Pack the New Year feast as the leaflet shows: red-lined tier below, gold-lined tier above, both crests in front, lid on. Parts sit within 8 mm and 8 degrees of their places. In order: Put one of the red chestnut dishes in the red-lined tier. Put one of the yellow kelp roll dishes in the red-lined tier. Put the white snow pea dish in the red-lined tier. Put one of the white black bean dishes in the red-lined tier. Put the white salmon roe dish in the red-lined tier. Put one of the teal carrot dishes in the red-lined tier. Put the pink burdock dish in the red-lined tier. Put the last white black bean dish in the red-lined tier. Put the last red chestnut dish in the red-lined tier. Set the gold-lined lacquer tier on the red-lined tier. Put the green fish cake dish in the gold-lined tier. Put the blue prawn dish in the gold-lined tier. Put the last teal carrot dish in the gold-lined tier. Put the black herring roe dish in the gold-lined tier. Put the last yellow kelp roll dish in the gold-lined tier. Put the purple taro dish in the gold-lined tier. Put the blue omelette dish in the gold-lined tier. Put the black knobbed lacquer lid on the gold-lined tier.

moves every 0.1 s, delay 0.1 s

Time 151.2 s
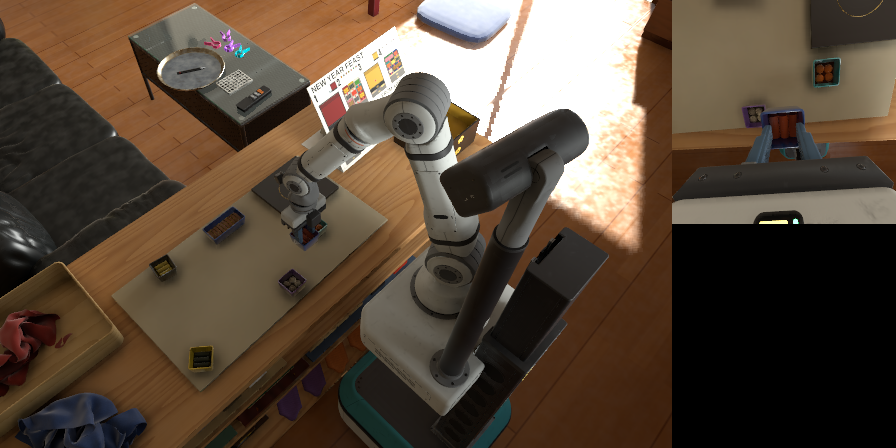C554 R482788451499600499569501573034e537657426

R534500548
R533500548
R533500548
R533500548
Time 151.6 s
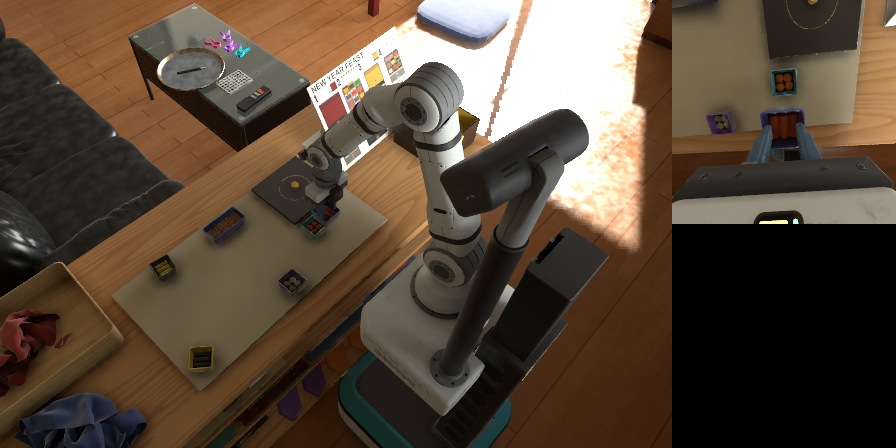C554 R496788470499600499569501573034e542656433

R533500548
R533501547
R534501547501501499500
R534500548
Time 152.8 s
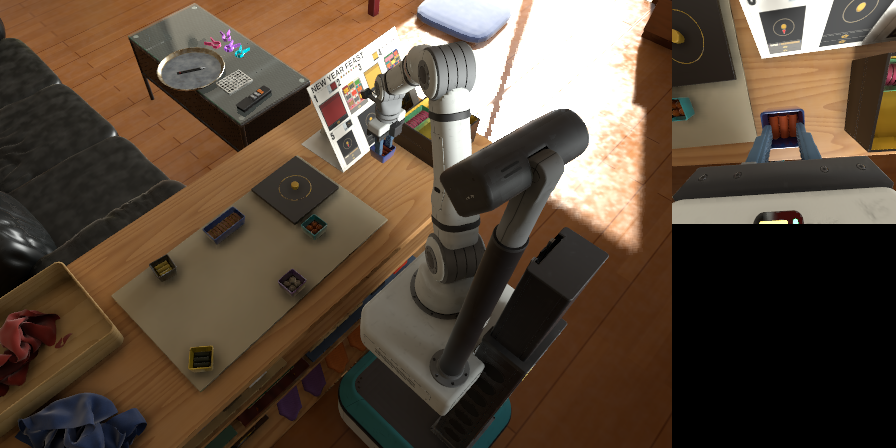C554 R537788528499600500569501572034e555665462

R534500547
R533499547501501499500
R533500547
R533500547
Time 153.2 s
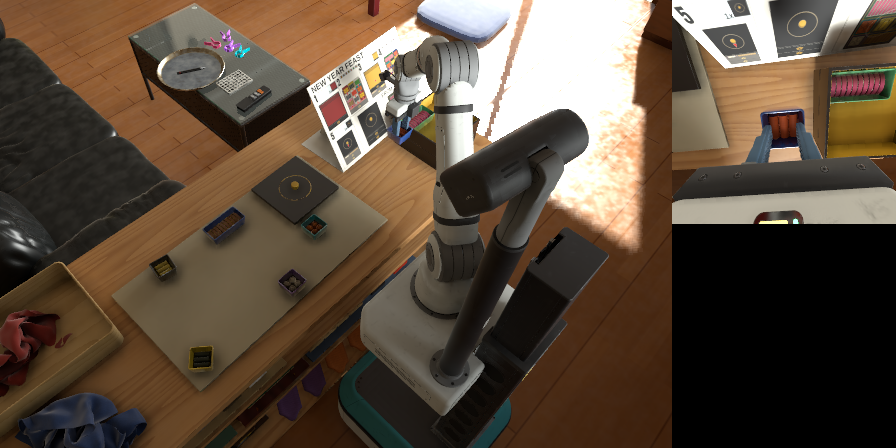C554 R551788548500600500570500572034e560673474

R533500546
R533500546
R533500546
R533501547500501500500
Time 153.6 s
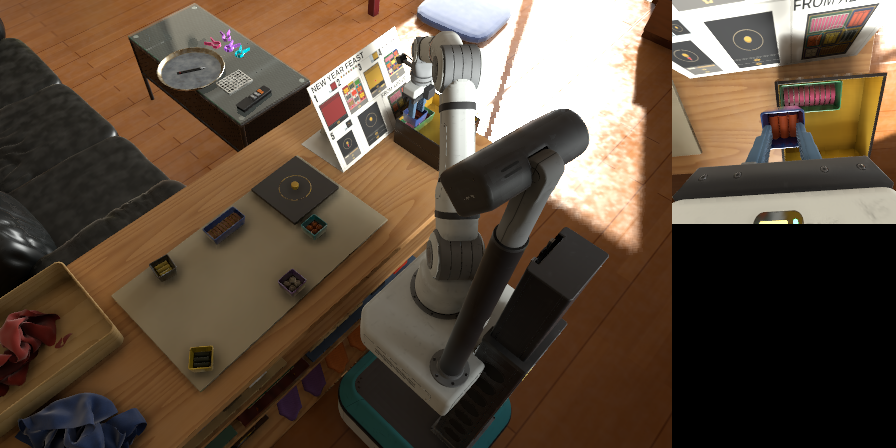C554 R564788567500600500570500571034e566683486

R533502546
R530504543
R527505537
R520507527
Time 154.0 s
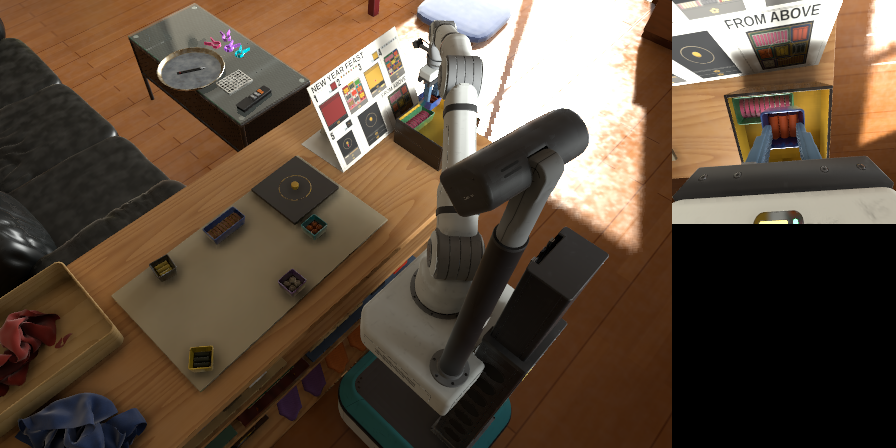C554 R579789588500600499571501571034e575705501

R512508518
R505506509
R502504503
R501501501
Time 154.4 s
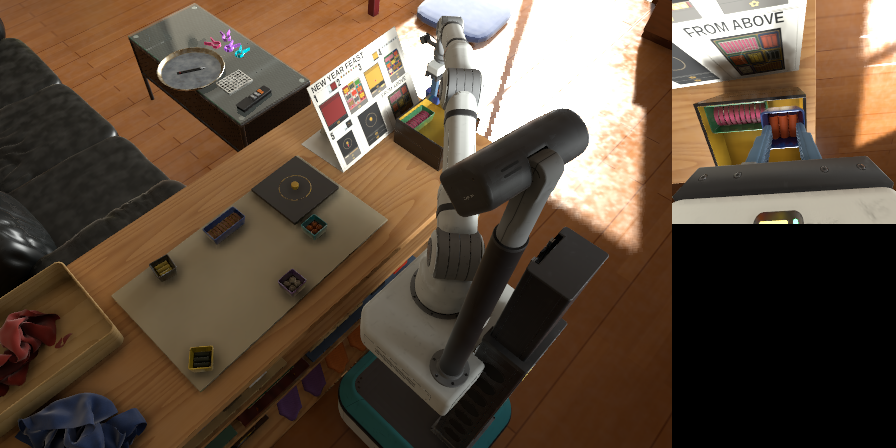C554 R584792595500600500571500571034e576713504

hold
hold
hold
hold
R500504501
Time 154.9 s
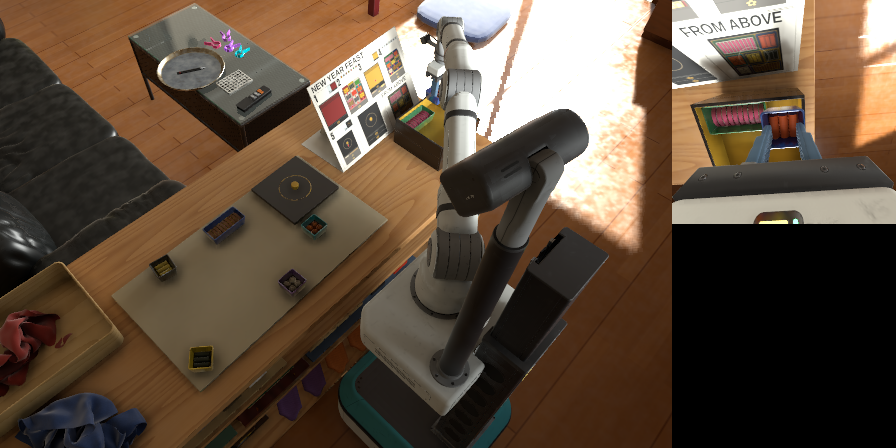C554 R584792595500600500571500571034e576713504

R499509502
R499516501
R500520501
R500522500
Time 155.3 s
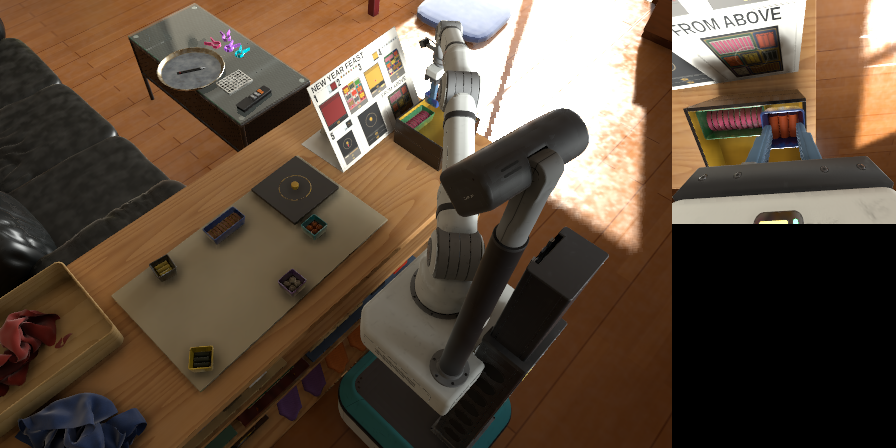C554 R584797595500600500571500571034e576715505

R500521500
R500516500
R500512500
R500508500
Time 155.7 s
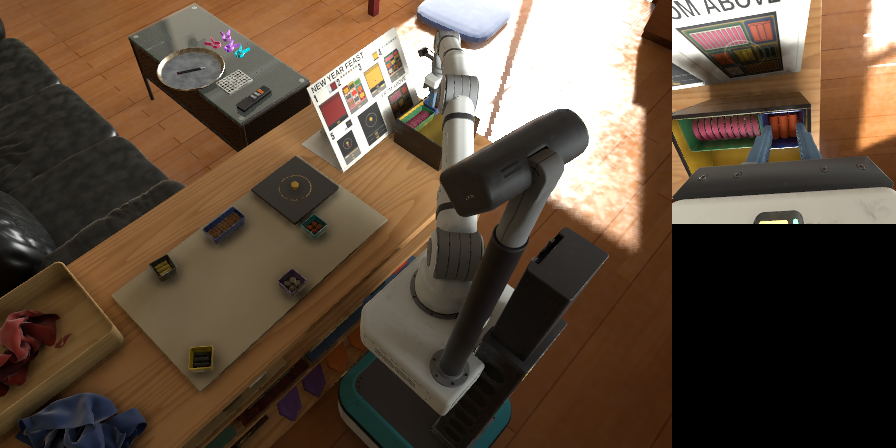C554 R584805595500600500571500571034e576719506

R500504500
hold
hold
R500500500501500500490
R500500500501500500490
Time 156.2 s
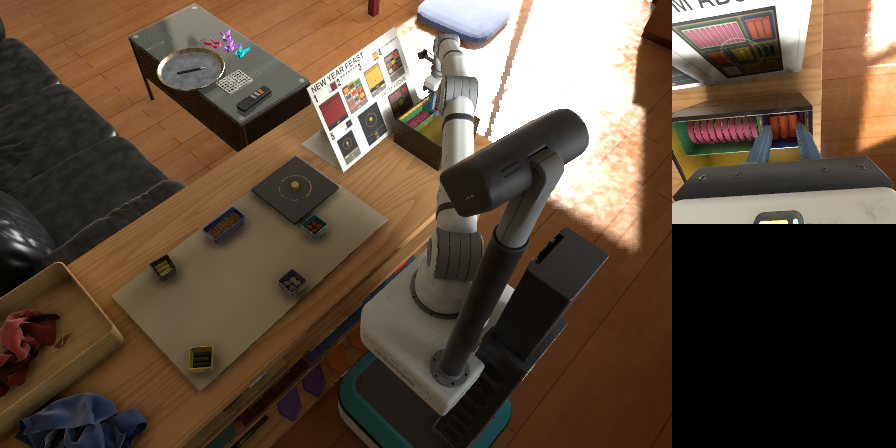C554 R584807595500600500571500571034e576720507

R500500500500500500490
R500500500500500500490
R500500500500500500497
hold
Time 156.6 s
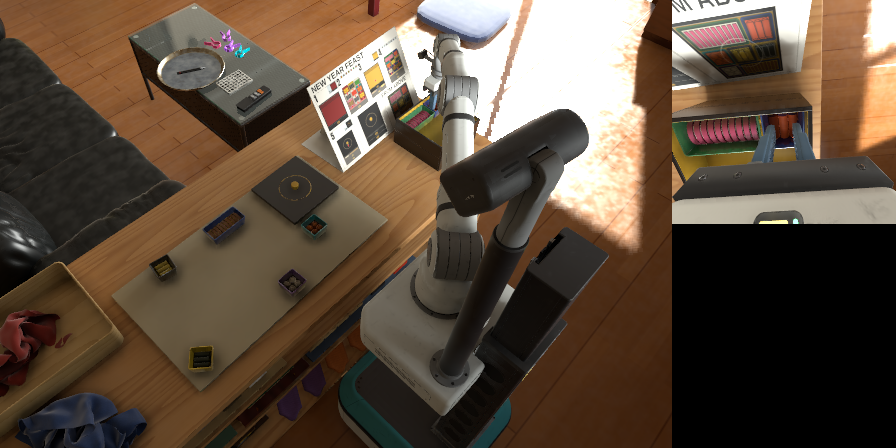C554 R584807595500600501571500571024e576719507

R500497499
R500491499
R500479499
R499466497
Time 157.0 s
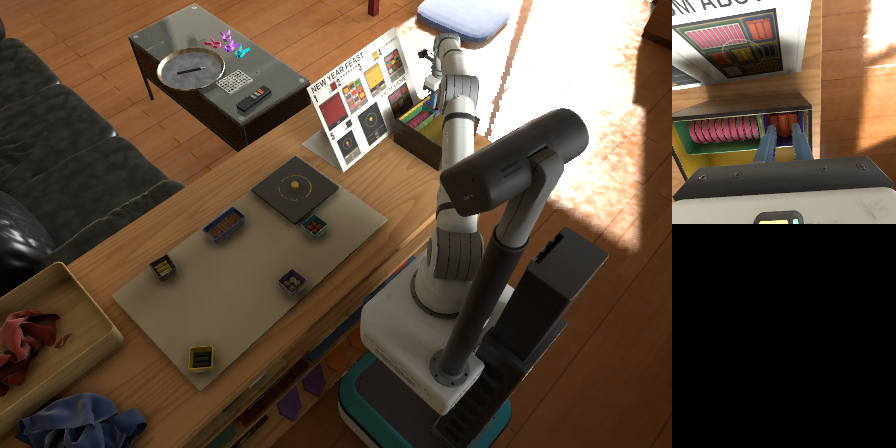C554 R584804595500600501571500571021e576717506

R491463489
R478471474
R468483462500499500500
R464492457
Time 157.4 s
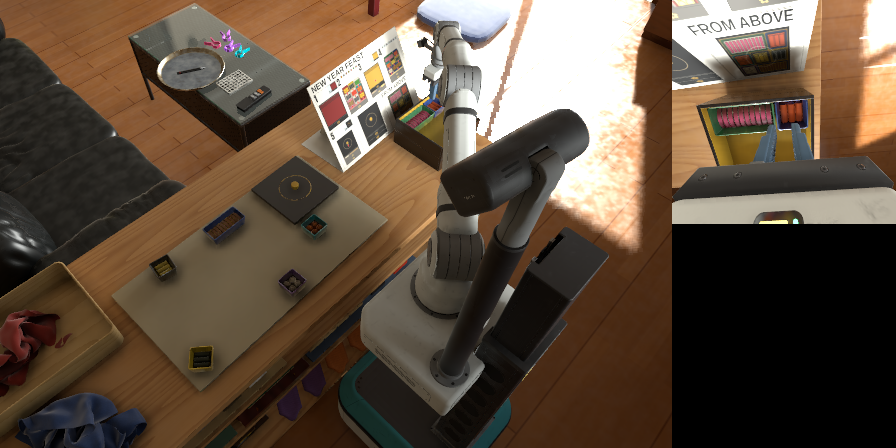C554 R580793590500600501571500571021e574706501

R464498457
R464500457499500500500
R464500457
R464499457
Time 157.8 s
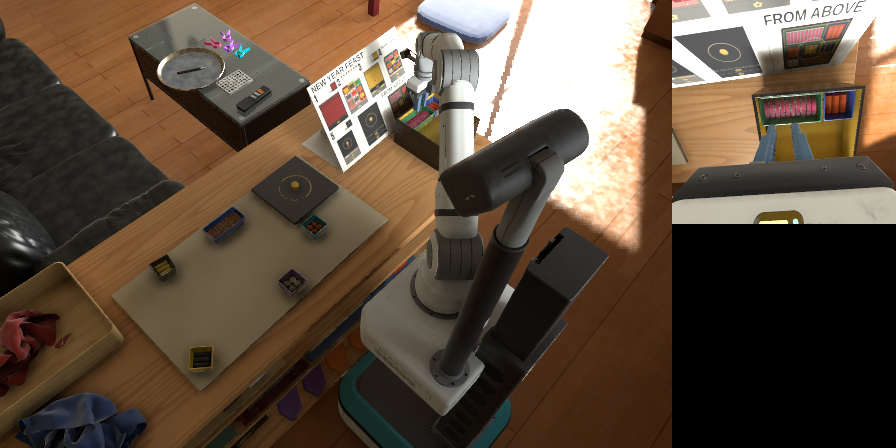C554 R565791573500600501570499571021e567688490

R464499457
R464500457
R464500457
R464500457
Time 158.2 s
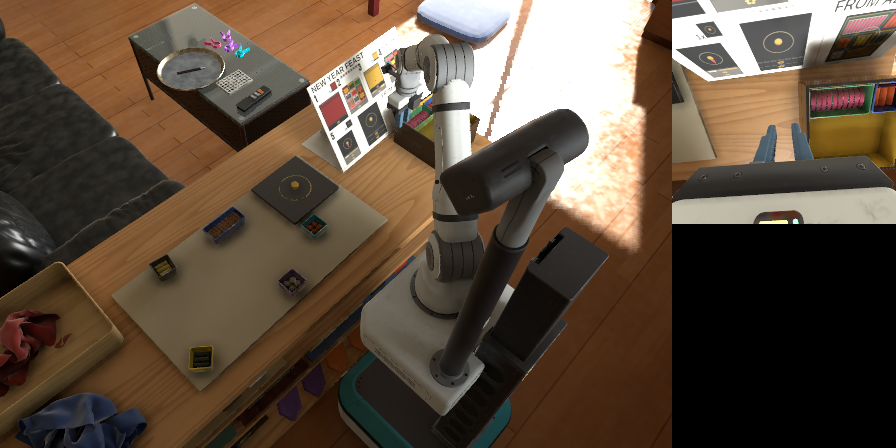C554 R548791552500600501570499571021e558675476

R464499457499499501500
R464500457
R464500457
R463500456
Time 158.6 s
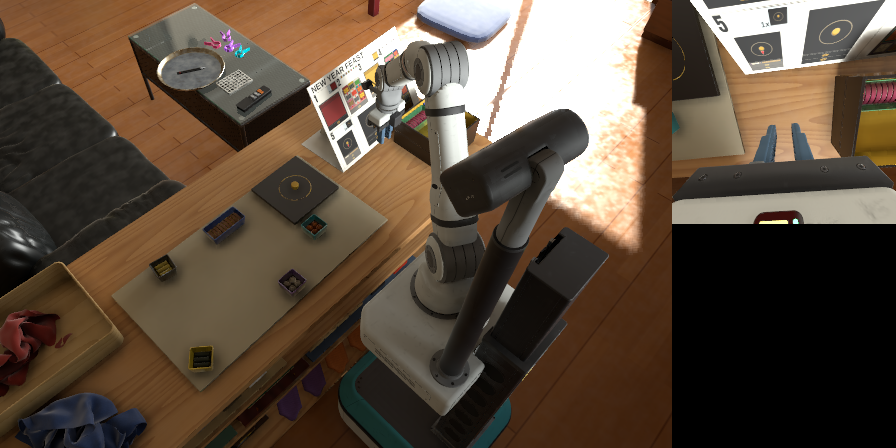C554 R535791537500600501570500572021e553670469

R464499456
R464500457
R464500457
R464500457
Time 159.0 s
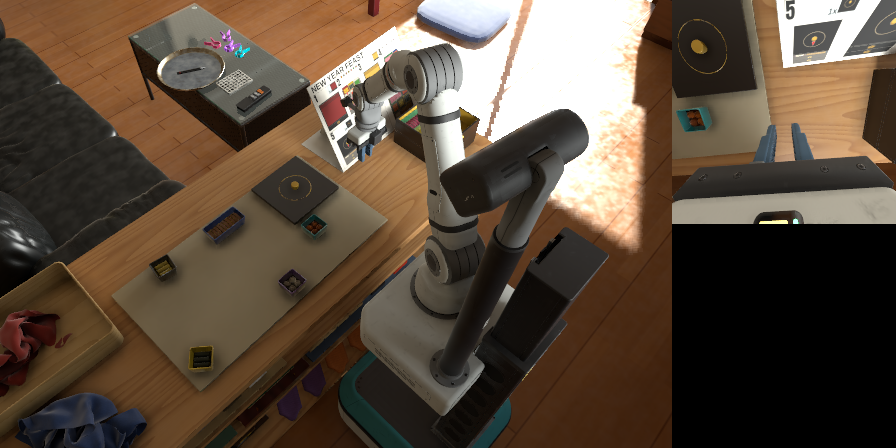C554 R518791516500600500570500572021e545664457

R464500457499499500500
R464500457
R464503458
R464507458
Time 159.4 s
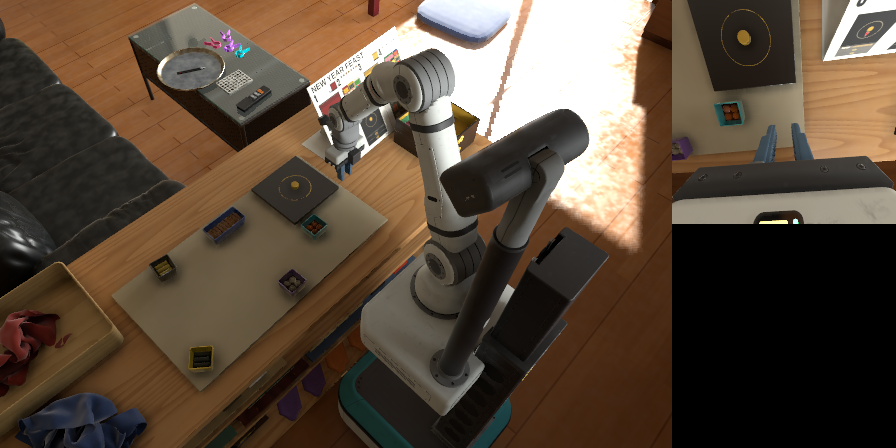C554 R505791501501600500569499572021e541662450

R466515460500499501500
R468525463
R474533470
R482539479
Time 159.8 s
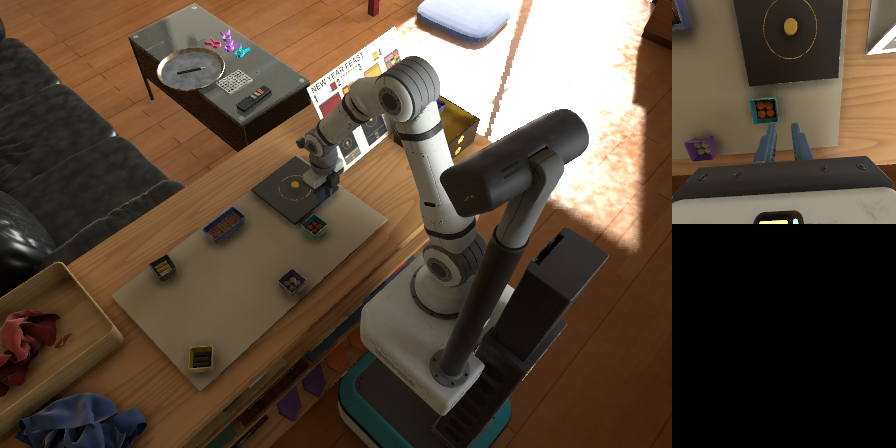C554 R491797484500600501568499573021e532663445

R490536488
R495527495
R498516499
R499509500
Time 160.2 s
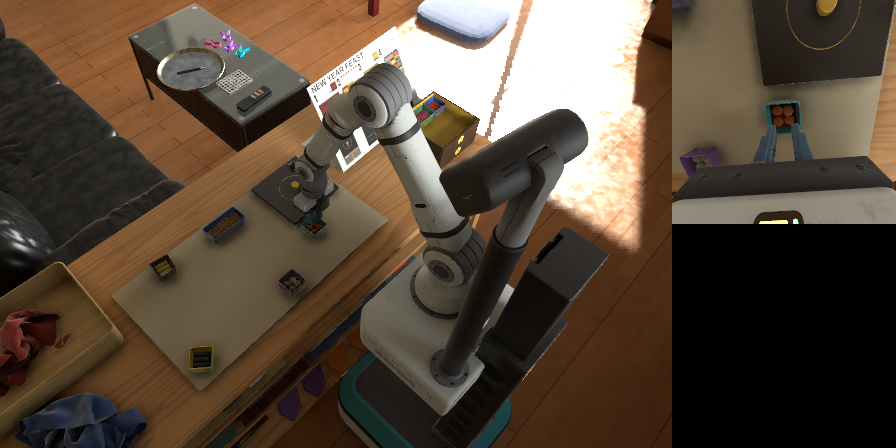C554 R486811478500600500568499573021e521670449

R500504500
R500501500
hold
hold
R500501500
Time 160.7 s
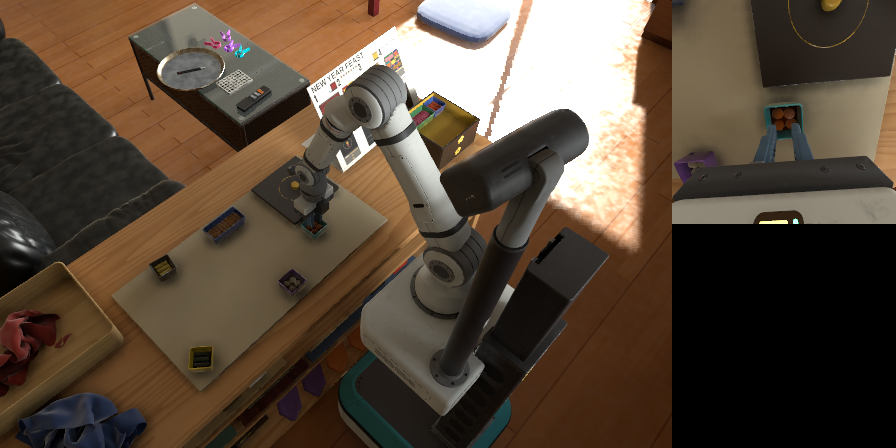C554 R486813478500600500568500573021e520672450

R500504500
R500505501
R500506501
R500506501
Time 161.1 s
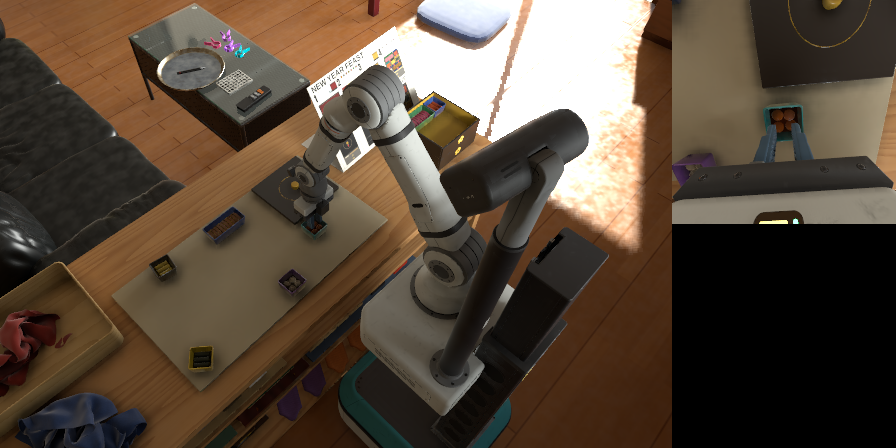C554 R486815478500600500568500573021e519672451

R500506500
R500505500
R500505500500499500500
R500506500500499500517
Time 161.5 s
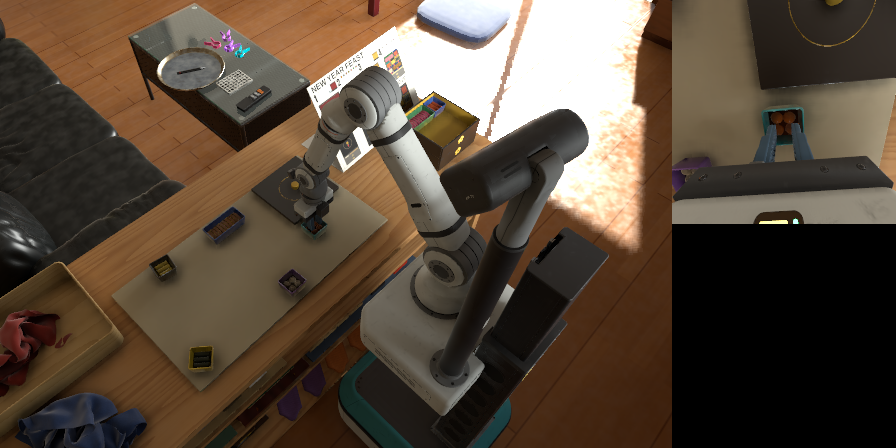C554 R486817478500600500568500573021e518674452

R500505500
hold
hold
hold
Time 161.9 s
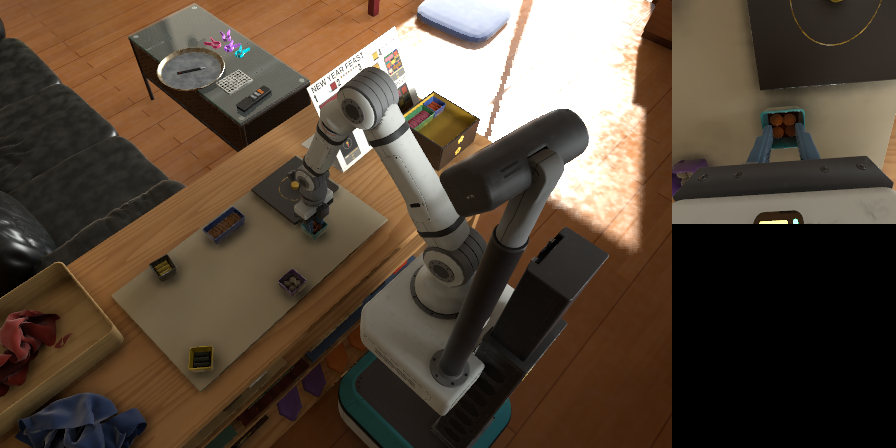C554 R486819478500600500568500574034e517675453

R500500500
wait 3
R500494500
R501486500499500500500
R502472501
R504460503
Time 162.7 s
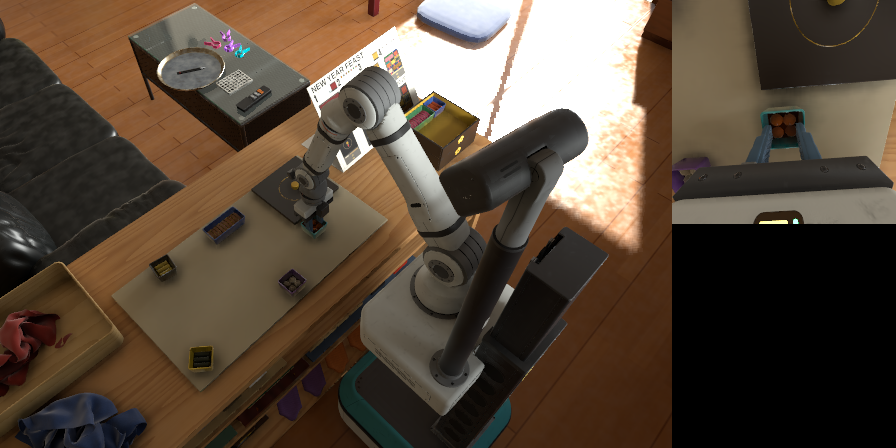C554 R486815478500600499568500574034e520672451

R510454509
R518454517500501500500
R527461526
R533470531
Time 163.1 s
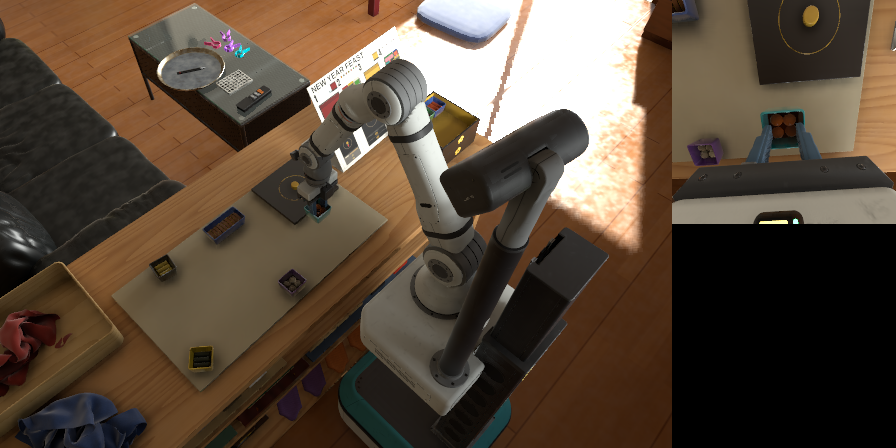C554 R491797483500600499568501573034e534662445

R537479535
R538486537501500499500
R540492539
R540495539
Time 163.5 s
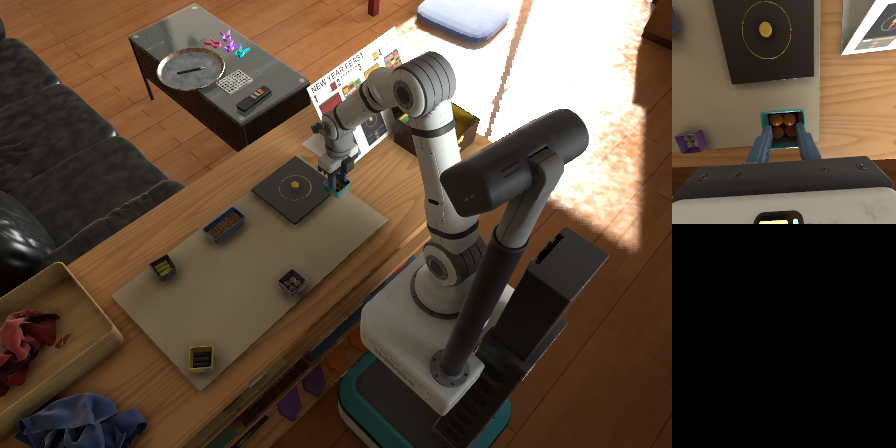C554 R506789498500600500568501573034e544660448

R541498539
R541500539500501499500
R541501539
R540501540501501500500
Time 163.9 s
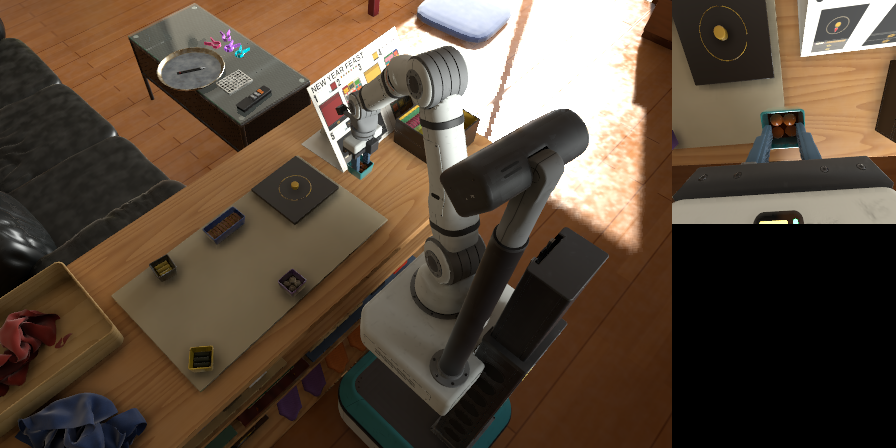C554 R521788512500600499569501573034e548662453

R541500539
R541500539
R541500540
R540501540500501499500
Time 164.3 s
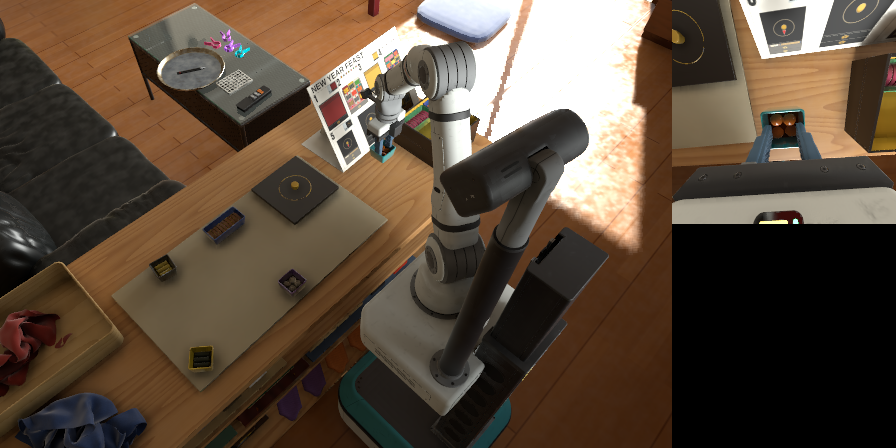C554 R539788530499600500569501572034e557666464

R540500539
R540500538
R541501539
R540503539
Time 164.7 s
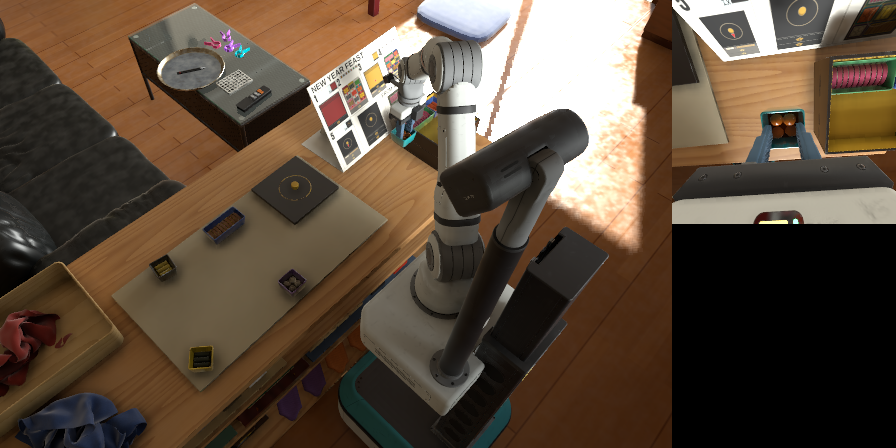C554 R554788544500600499570501571034e562671472

R537504536
R532505531
R523507522
R514508514
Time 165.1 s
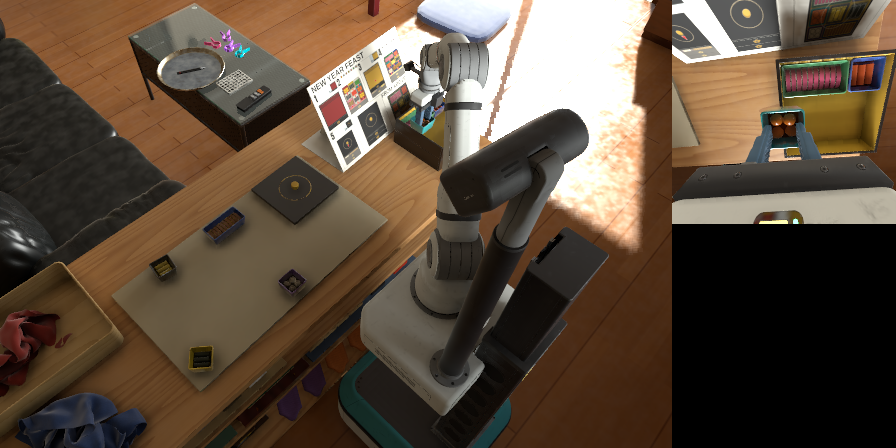C554 R571790560500600499570501571034e570681483

R507506506501501500500
R503503502
R500501501
hold
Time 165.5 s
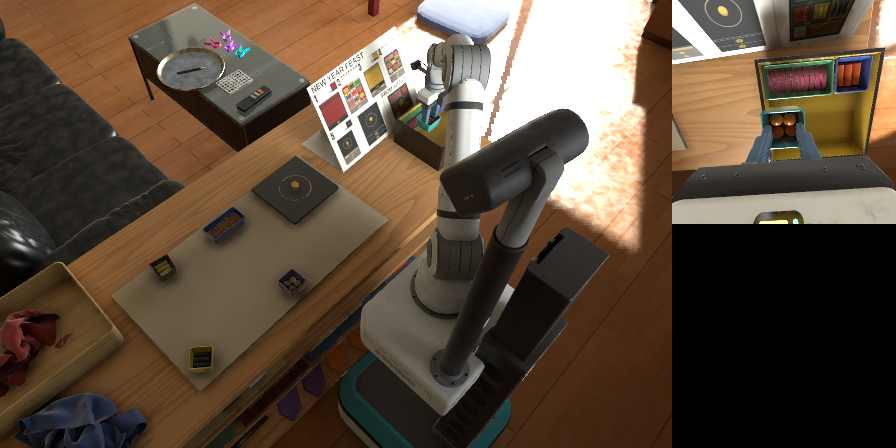C554 R573792563499600500571500571034e571682485

hold
hold
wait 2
R500504499500500499500
R500509499
